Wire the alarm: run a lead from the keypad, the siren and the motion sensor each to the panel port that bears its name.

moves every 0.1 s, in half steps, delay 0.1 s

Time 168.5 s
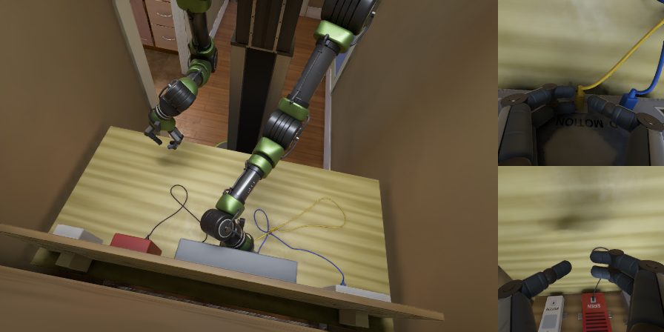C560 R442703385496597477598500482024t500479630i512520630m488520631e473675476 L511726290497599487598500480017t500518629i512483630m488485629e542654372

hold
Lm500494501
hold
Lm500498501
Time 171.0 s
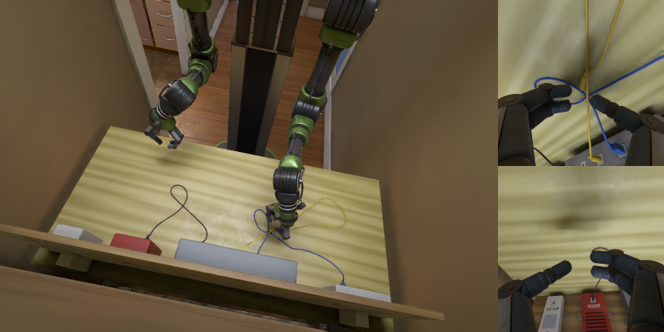C560 R442703385496597477598500482024t500479630i512520630m488520631e473675477 L546728318487599495537500407024t500521629i512480631m488480631e575680418

hold
hold
hold
hold
L509500505500496500500
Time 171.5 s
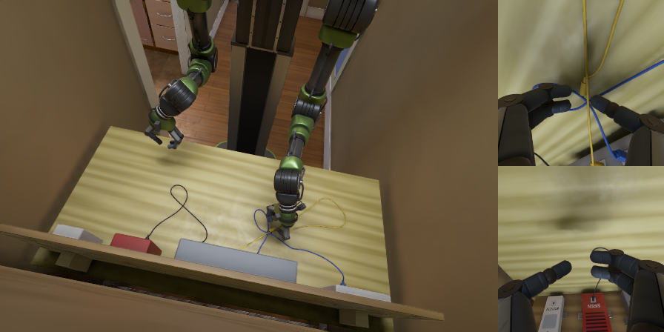C560 R442703385496597477598500482024t500479630i512520630m488520631e473675477 L547730319487599495536500407024t500521629i512480631m488480631e575680420

L523502512500492500500
L547506521500486498500
L568510529500480498500
L578520532500478498500
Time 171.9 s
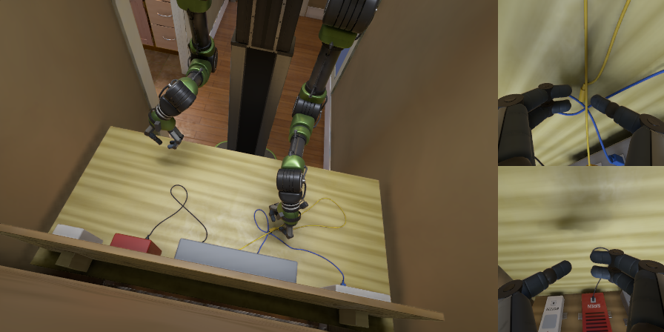C560 R442703385496597477598500482024t500479630i512520630m488520631e473675477 L550731320487599495539500408024t500521629i512480631m488480631e576680421

L572530529500478500500
L551536522
L528540512
L513534506
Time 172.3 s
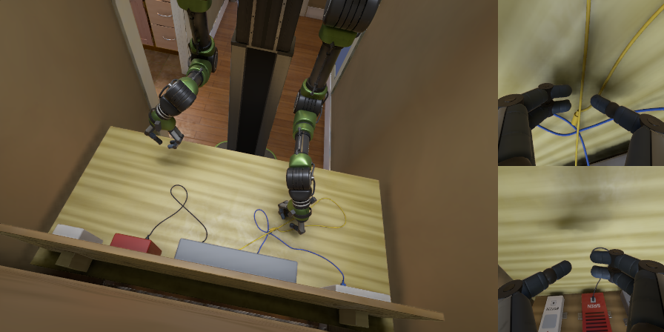C560 R442703385496597476598500482024t500479630i512520630m488520631e473675477 L562736324488599494550500413024t500521629i512480631m488480631e578680427

L504526503
L502516502
hold
hold
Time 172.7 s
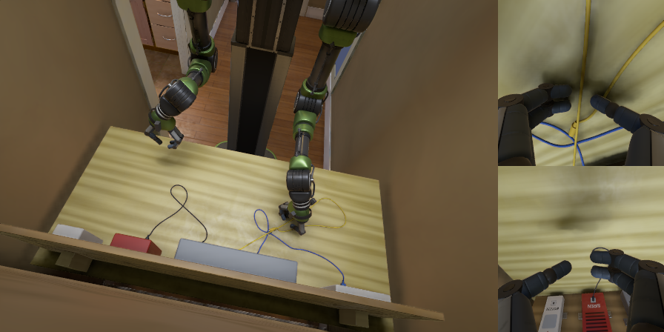C560 R442703385496597477598500482024t500479630i512520630m488520631e473675477 L563739325488599493550500414024t500521629i512480630m488480631e578680428

L500504502
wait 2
Lt500496500i500505500m500505500
L500504502500500500500
Lt500496500m500505500
